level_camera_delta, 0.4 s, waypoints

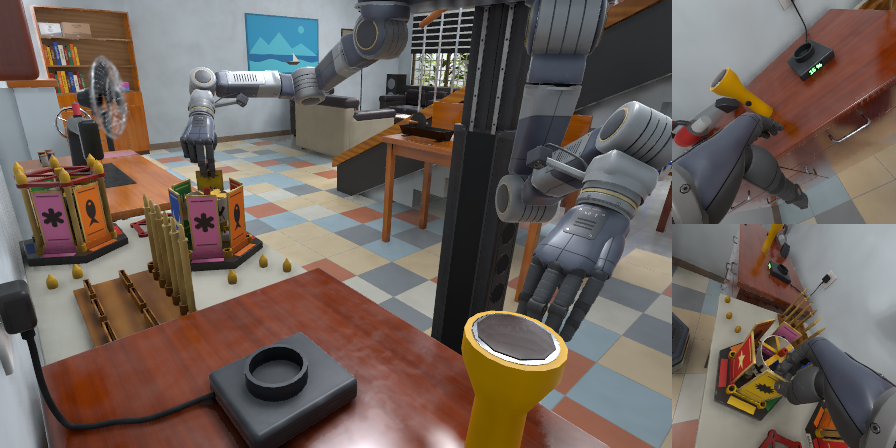R -314 257 994, 1 100 -6, 13 -6 -99, 0, tips 14 39 124, 24 53 126, 6 54 125, -10 42 56, -22 42 51. L 266 287 432, 0 100 0, 78 0 63, 96, tips 15 12 123, 21 -106 124, 4 -106 125, -13 -107 122, -28 -104 102. Base. Camera 1181, 0 37 93, 100 -1 0

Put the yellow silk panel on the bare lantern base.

R500508500t502514495i498491496m500494498r499499500l500500500 L500500500 B500500500
